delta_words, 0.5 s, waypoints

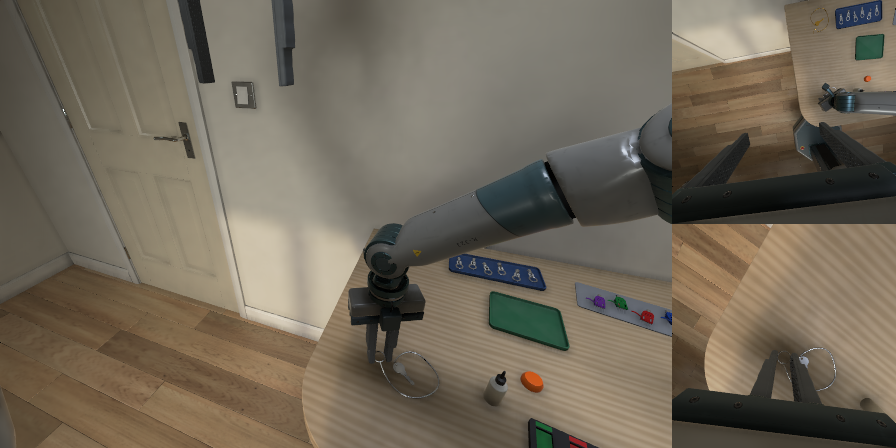R 89 527 378, 0 100 0, 100 0 10, 24. L -133 24 468, 0 100 0, 93 0 -37, 128. Base. Camera 563, 0 50 86, 100 0 0

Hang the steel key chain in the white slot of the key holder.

R up 102 cw 6 close 10 L right 0 tipaway 0 B500500500
